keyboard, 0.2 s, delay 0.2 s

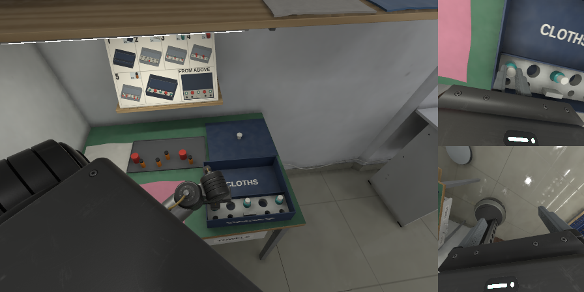R 621 421 -71, 0 100 0, 79 0 -61, 110. L -19 744 345, -3 97 23, 100 1 10, 19. Base. Head 38 50. Camera 830, 0 77 64, 100 0 0

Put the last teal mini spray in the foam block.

L> f6 x6
